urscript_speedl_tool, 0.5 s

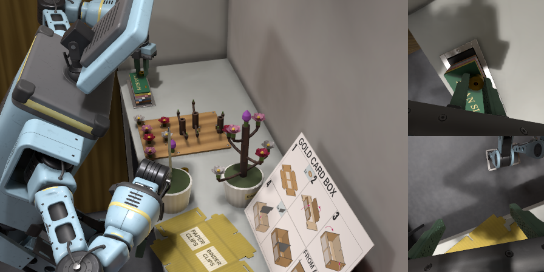R -162 1103 1043, -20 98 -1, -6 0 100, 110. L -233 1115 1909, 0 100 0, 92 0 -39, 23. Base. Camera 1183, 0 60 80, 100 0 0

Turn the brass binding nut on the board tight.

speedl(in_tool([0.000, 0.000, 0.000, 0.00, 0.00, 0.00]), a=5) # right
rq_move(0) # right
speedl(in_tool([0.000, 0.000, 0.000, 0.01, 0.00, 1.75]), a=5) # left
rq_move(220) # left
set_base([0.000, 0.000, 0.000])
